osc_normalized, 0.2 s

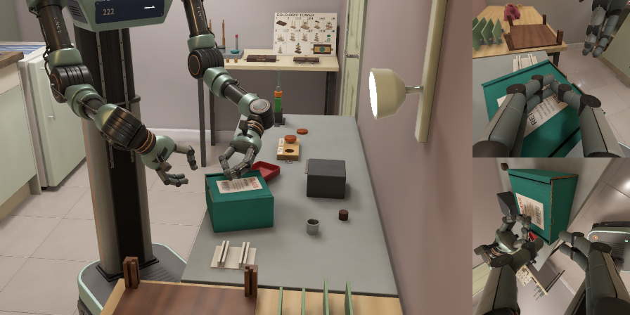R 559 -95 949, 0 72 -70, -25 -68 -69, 24, tips 0 -21 145, 12 20 146, -12 20 146. L 590 22 924, 40 -81 -42, -90 -45 0, 0, tips 0 6 144, 12 -2 146, -12 -2 146. Base. Camera 1620 -735 1521, -73 55 -40, 61 79 -1

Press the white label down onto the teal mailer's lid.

[-0.003, 0.001, 0.002, 0.000, 0.000, 0.000, 0.62, 0.000, 0.000, 0.000, 0.000, 0.000, 0.000, 0.000, 0.000, 0.000, -0.051, 0.051, 0.066, 0.000, 0.001, 0.022, 1.00, 0.000, 0.000, 0.000, 0.000, 0.000, 0.000, 0.000, 0.000, 0.000, 0.000, 0.000, 0.000]
